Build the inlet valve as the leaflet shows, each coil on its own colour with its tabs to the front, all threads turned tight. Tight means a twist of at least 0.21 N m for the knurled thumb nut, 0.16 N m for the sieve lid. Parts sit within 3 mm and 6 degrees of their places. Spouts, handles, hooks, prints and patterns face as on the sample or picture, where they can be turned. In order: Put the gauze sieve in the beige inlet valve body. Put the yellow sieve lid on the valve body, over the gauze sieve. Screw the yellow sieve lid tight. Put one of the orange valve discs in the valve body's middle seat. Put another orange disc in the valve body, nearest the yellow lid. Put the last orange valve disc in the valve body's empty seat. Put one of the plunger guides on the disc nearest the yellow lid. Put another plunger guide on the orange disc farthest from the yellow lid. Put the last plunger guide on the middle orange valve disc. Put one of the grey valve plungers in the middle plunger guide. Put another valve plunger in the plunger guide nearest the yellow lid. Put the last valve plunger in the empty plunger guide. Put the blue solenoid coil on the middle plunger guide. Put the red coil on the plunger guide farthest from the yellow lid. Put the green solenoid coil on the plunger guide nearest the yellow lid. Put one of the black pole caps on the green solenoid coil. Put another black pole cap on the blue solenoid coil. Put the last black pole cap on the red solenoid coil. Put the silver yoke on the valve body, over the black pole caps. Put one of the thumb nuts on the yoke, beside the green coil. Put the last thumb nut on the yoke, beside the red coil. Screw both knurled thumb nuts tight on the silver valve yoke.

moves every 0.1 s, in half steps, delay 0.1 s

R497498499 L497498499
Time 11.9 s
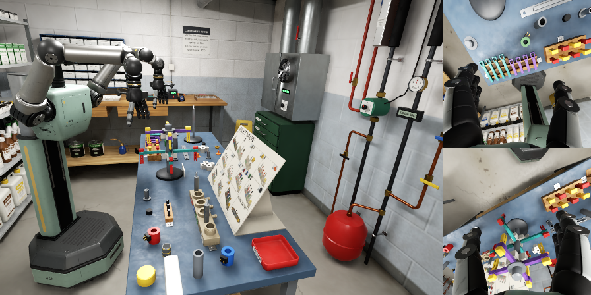C521 R401578534499600500512500599126t500425645i523574647m500574647r477574647e326508517 L403578636500600499489499401126t500576645i523426647m500426647r477426647e335505674

R497496499 L497494499
R497486499e504490502 L497486499e504488495
R497472499e506474501 L497472499e505474497
R496460500e506464501 L497460499e505462497
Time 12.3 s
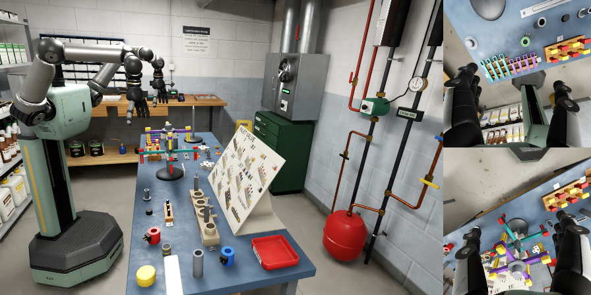C521 R401575534499600500512500599126t500425645i523574647m500574647r477574647e326505517 L403575636500600499489499401126t500576645i523426647m500426647r477426647e335502674

R496452500e504460507 L497452499e503458493
R497446499e503456512 L497444499e501456490
R497452499e504460510 L497452499e503458493
R498458501e506462506 L498458501e504460495
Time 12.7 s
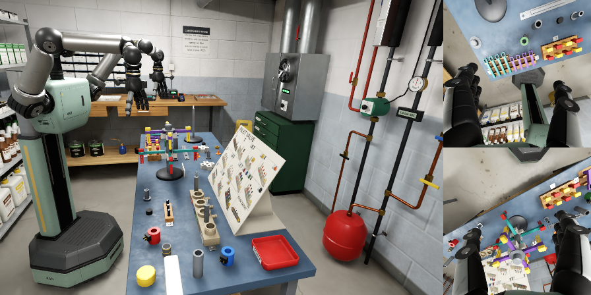C521 R401565534499600500512500599126t500425645i523574647m500574647r477574647e325497518 L403565636500600499489499401126t500576645i523426647m500426647r477426647e335495673

R498460501e507464503 L498460501e505462497
R497456499e506462506 L497456499e504460495
R497456499e503462505 L496456500e504460495
R497458499e505460504 L496456500e504460495
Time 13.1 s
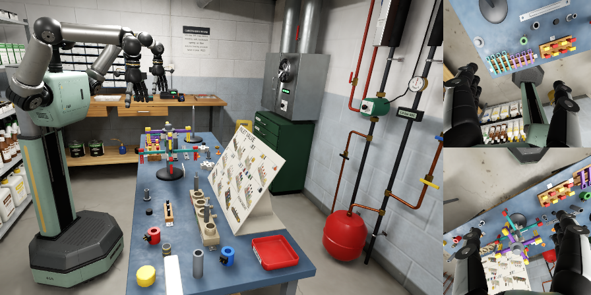C521 R401555534499600500512500599126t500425645i523574647m500574647r477574647e325486518 L403555636500600499489499401126t500576645i523426647m500426647r477426647e335483673

R496458500e505462504 L497458499e505460497
R497458499e507462503 L497458499e505462497
R497460499e506462501 L497460499e505462497
R497460499e506462501 L497460499e505460497
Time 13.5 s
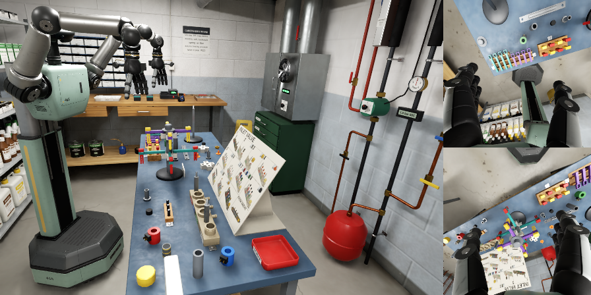C521 R401547534499600500512500599126t500425645i523574647m500574647r477574647e325479518 L403547636500600499489499401126t500576645i523426647m500426647r477426647e335477673

R497464499e506464499 L497466499e507464500
R497474499e507470496 L497474499e508470502
hold
hold
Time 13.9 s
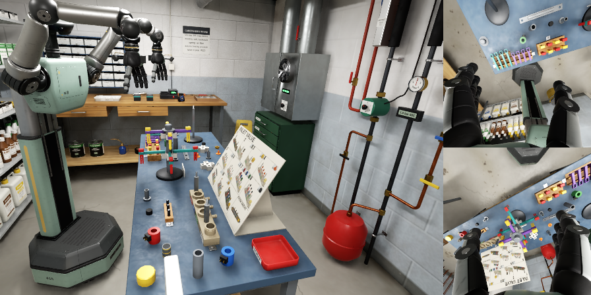C521 R401541534499600500512500599126t500425645i523574647m500574647r477574647e326470517 L403540636500600499489499401126t500576645i523426647m500426647r477426647e335468674

hold
hold
R496496500
L496496500
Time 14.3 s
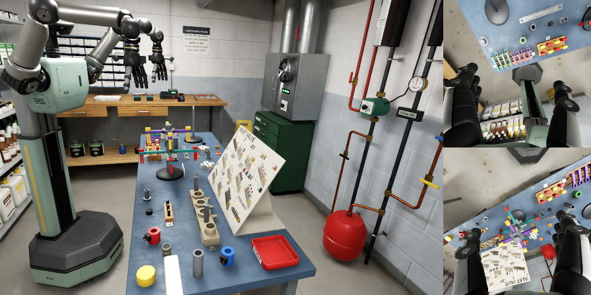C521 R401541534499600500512500599126t500425645i523574647m500574647r477574647e326470517 L403541636500600499489499401126t500576645i523426647m500426647r477426647e335468674

Li500496498r500496498
Li500487494r500487494
Li500482490r500482490
Li500476485r500476485
